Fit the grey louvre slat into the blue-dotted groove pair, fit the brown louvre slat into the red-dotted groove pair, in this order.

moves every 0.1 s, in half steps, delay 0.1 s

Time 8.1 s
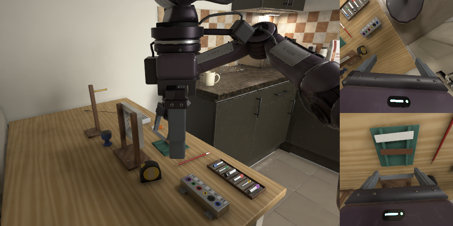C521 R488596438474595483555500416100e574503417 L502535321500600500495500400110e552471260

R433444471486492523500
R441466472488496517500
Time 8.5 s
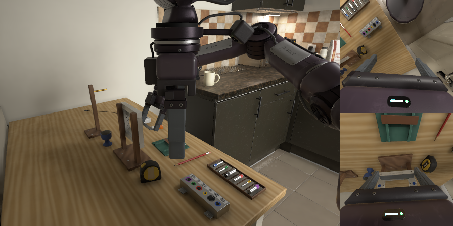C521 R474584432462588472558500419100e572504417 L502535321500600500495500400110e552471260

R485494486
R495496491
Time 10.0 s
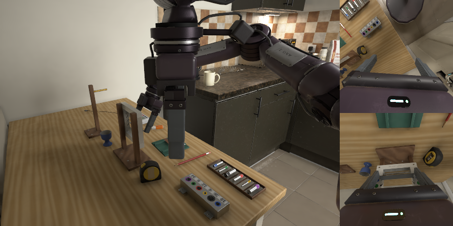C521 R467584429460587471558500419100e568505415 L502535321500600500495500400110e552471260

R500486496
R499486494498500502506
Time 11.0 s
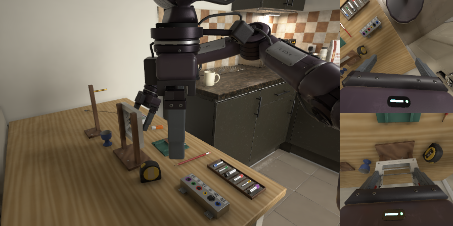C521 R465582427459586470558499419100e566504414 L502535321500600500495500400110e552472260

R502500498
hold
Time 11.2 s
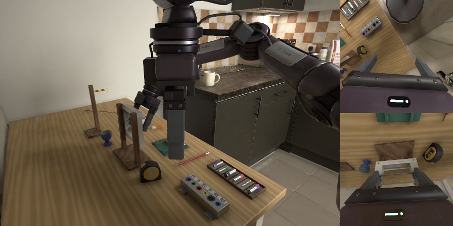C521 R465582427460586470558499419100e566504414 L502535321500600500495500400110e552471260

hold
hold
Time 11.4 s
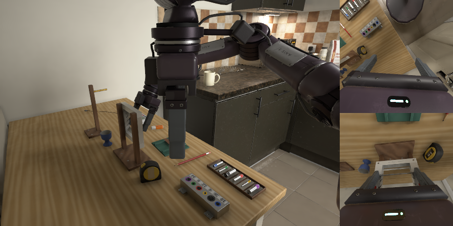C521 R465582427459586470558499419100e566504414 L502535321500600500495500400110e552471260

hold
R502500498502500500511
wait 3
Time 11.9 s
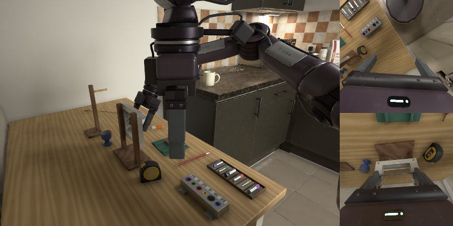C521 R465582427459586470558499419100e566504414 L502535321500600500495500400110e552472260

hold
hold
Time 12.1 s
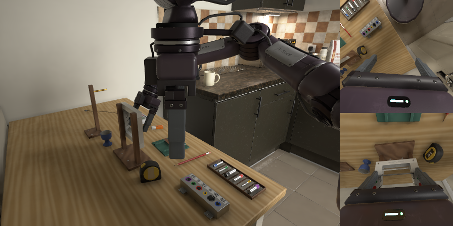C521 R465582427459587470558499419110e566504414 L502535321500600500495500400110e552472260

R506496499
R512496503
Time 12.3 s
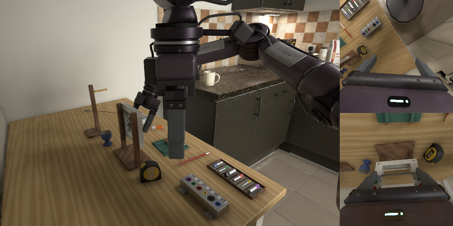C521 R465582427459587471558500419110e566504414 L502536321500600500495500400110e552472260

R514498505
R514500505
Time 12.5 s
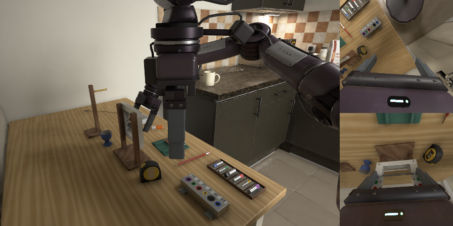C521 R466582428459587471558500419110e567504415 L502535321500600500495500400110e552471260

R510498503
hold
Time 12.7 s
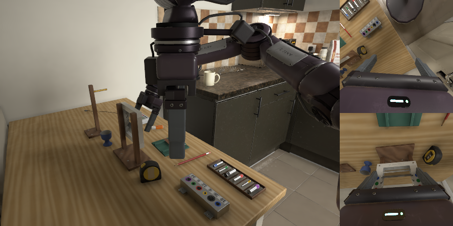C521 R467582429459587471558500419110e568504415 L502535321500600500495500400110e552471260

R504498498
hold
hold
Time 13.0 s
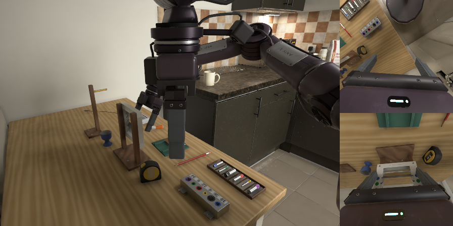C521 R468583429459587471558500419110e568504415 L502535321500600500495500400110e552471260

R514496505
R529498515500498498500
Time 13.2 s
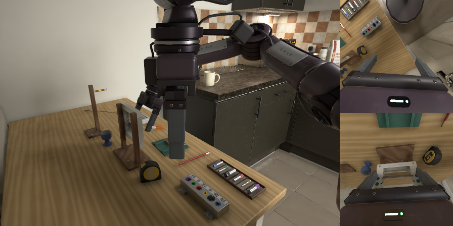C521 R468582429459587471558500419110e568504415 L502535321500600500495500400110e552471260

R550502525502500496500
R567506533505504494500
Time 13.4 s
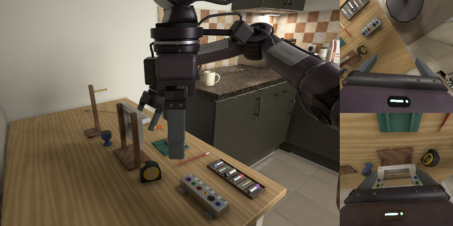C521 R472583431460587471559500419110e570504416 L502535321500600500495500400110e552471260

R581512535507506489500
R587520533510508485500e530484501
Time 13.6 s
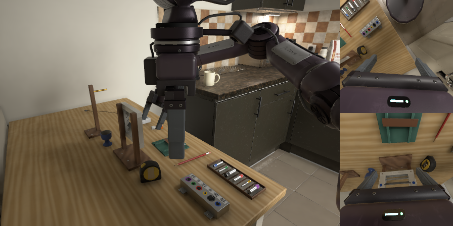C521 R482585437463589474557500418110e577503418 L502535321500600500495500400110e552471260

R585530531512508481500e524488501
R581540529512508481500e518496502
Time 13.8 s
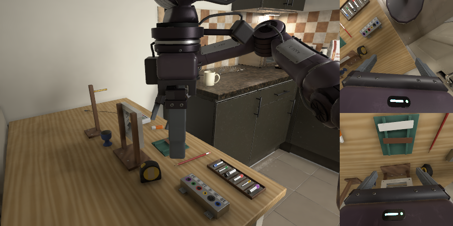C521 R489587440467592478554500416110e579502418 L502535321500600500495500400110e552472260

R568552523510508483500
R553558516509508487500
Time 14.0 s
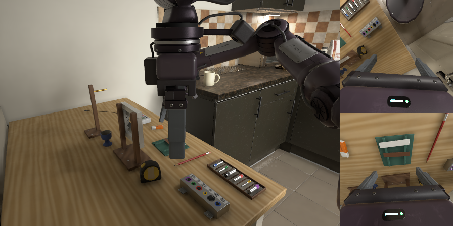C521 R499594443474595484551499414110e583502419 L502535321500600500495500400110e552472260

R531548509505504490500
R514532501
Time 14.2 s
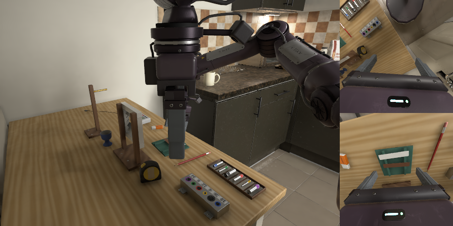C521 R502599444477596486550500413110e583503419 L502535321500600500495500400110e552472260

R506516499502500498500
hold
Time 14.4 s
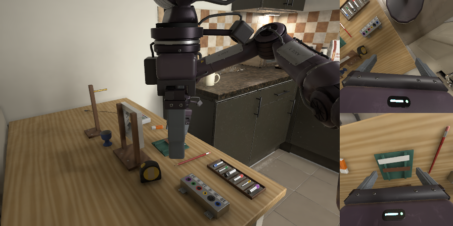C521 R503602445478597487550499413110e582504420 L502535321500600500495500400110e552472260

R502496496
hold
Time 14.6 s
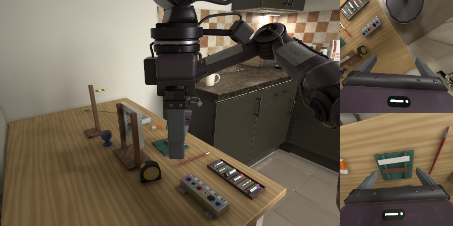C521 R503602445478597487550500413110e582504420 L502535321500600500495500400110e552472260

hold
hold
R498512496
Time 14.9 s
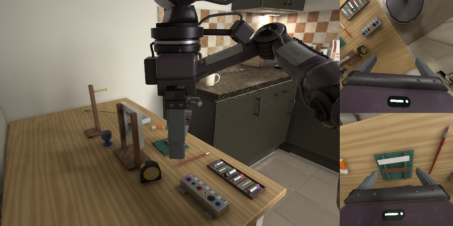C521 R503602445478597487550500413110e582504420 L502535321500600500495500400110e552472260

R495526493500502502500
R495532493
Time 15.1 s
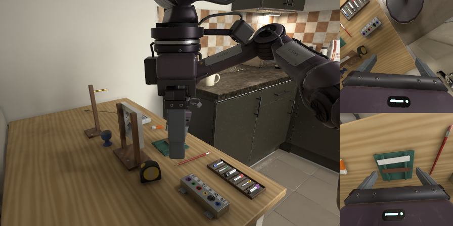C521 R502605444478597487549500413110e581506420 L502535321500600500495500400110e552472260

R495530493
R498526496
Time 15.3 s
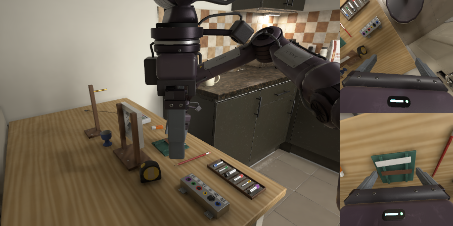C521 R501609444477597487549500413110e580508421 L502535321500600500495500400110e552472260

R500520496
R502510498
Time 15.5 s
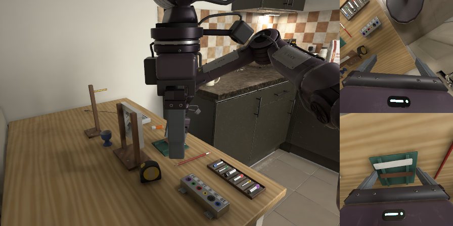C521 R501612444477597487549500413110e579509421 L502535321500600500495500400110e552472260

hold
hold
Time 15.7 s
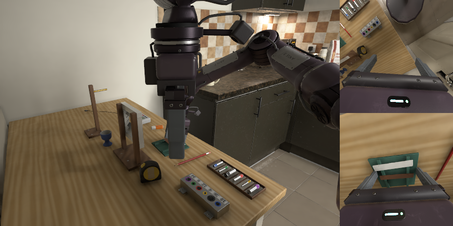C521 R501612444477597487549500413110e579509421 L502535321500600500495500400110e552472260

R504498496500500500479
hold
hold
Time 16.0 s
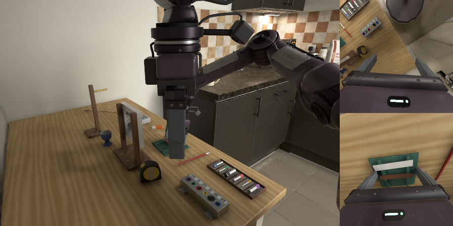C521 R501612444477597487549500413110e579509421 L502535321500600500495500400110e552472260

hold
hold
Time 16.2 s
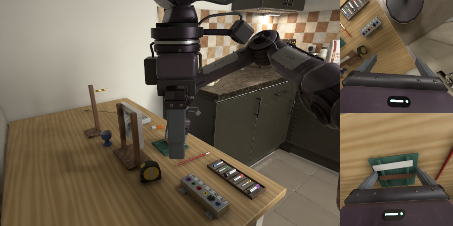C521 R501612444477597487549500413100e579509421 L502535321500600500495500400110e552472260

hold
hold
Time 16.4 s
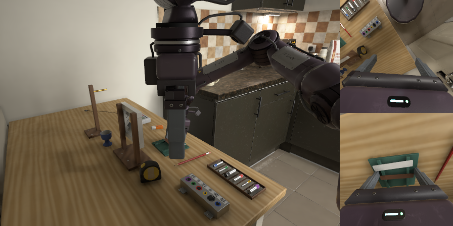C521 R501612444477597487549500413099e579509421 L502535321500600500495500400110e552472260

hold
R500480498502500500506
R498460498
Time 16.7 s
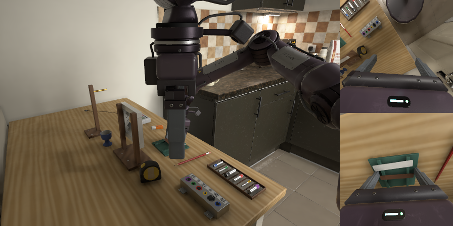C521 R501611444477597487549500413099e579509421 L502535321500600500495500400110e552472260

R494434495
R489416491500498502500
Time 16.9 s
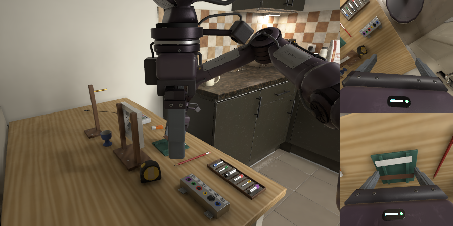C521 R500607444477597488549500413100e580507420 L502535321500600500495500400110e552472260

R475408485498496504500
R462410482496494504500
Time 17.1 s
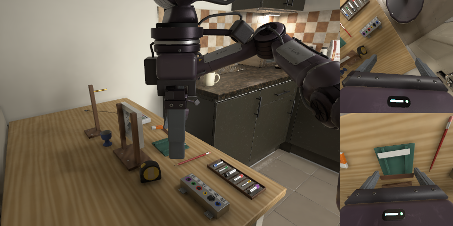C521 R497594442476596487550501413100e581502418 L502535321500600500495500400110e552472260

R446416478495492506500
R435426471495492508500
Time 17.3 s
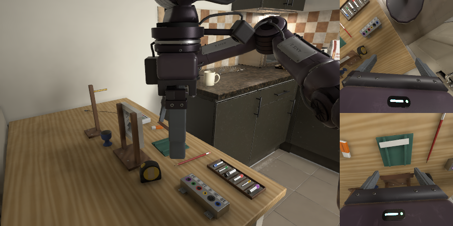C521 R491585440474595484553500415100e577498416 L502535321500600500495500400110e552472260

R427440466495492510500
R423452466495490510500
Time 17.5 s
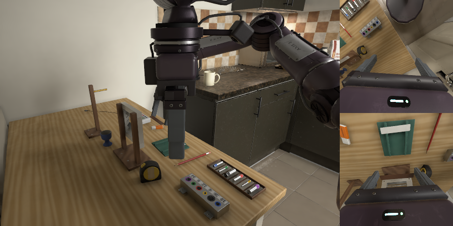C521 R485580438473595482554500416100e575497414 L502535321500600500495500400110e552472260

R433468469495492508500
R451484473
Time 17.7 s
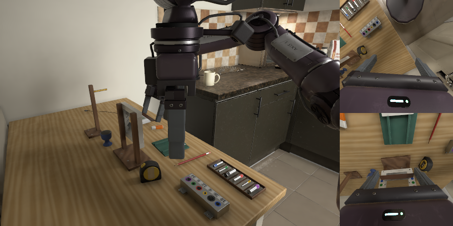C521 R476575434471593479558500418100e569496412 L502535321500600500495500400110e552472260

R468492479
R484494484500500502500
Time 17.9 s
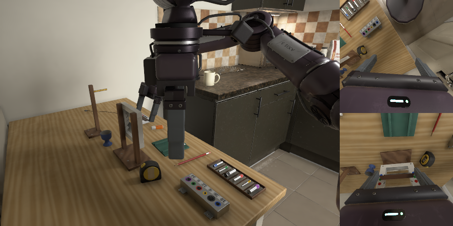C521 R470574431470593479558500419100e564497409 L502535321500600500495500400110e552472260

R495496491
hold
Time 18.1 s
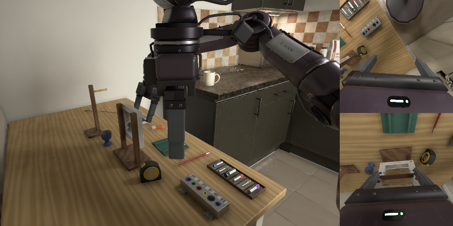C521 R469574430470593478558500419100e563497409 L502535321500600500495500400110e552472260

hold
hold
hold
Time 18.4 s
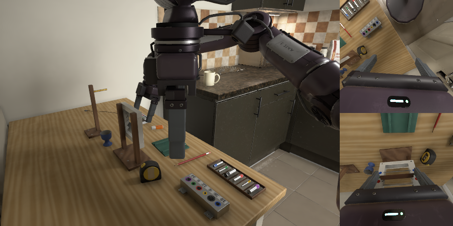C521 R469574430469593478558500419100e563497409 L502535321500600500495500400110e552472260

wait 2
R499498494
R493500491
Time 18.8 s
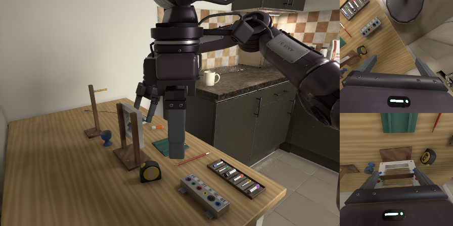C521 R469574430469593478558500419100e563497409 L502535321500600500495500400110e552472260

R493500491
R495498491500498500500
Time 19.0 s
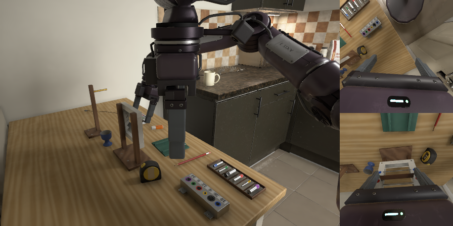C521 R468574429469593478558500419100e562497409 L502535321500600500495500400110e552472260

R497494494
R500490496500500500500
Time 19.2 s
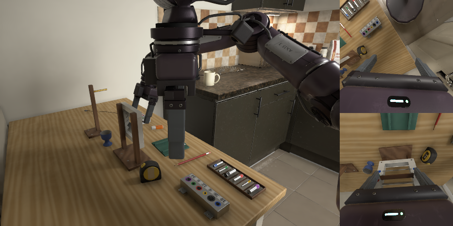C521 R467574429470593478559500419100e561497408 L502535321500600500495500400110e552472260

R500488496
R499484494
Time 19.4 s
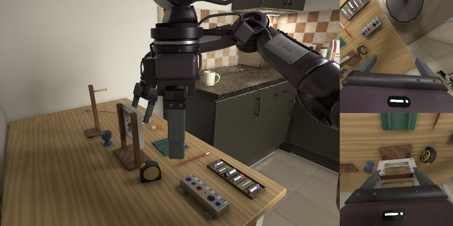C521 R467574429470593478559500419100e561497408 L502535321500600500495500400110e552472260

R497484494500500502506
R495486491
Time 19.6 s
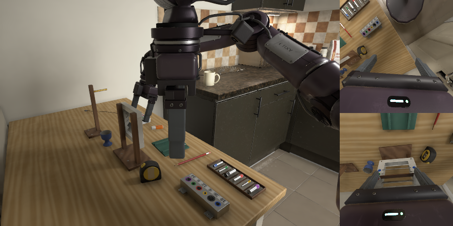C521 R467573429470593478558500419100e561496407 L502535321500600500495500400110e552472260

R493488491
R493492489
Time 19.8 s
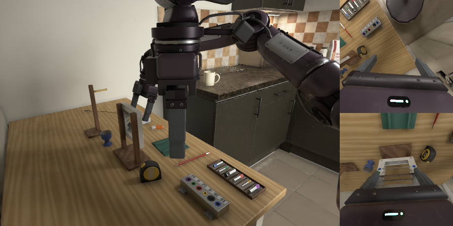C521 R467572428470593478558500419100e561496407 L502535321500600500495500400110e552471260

R495498491
R497502494
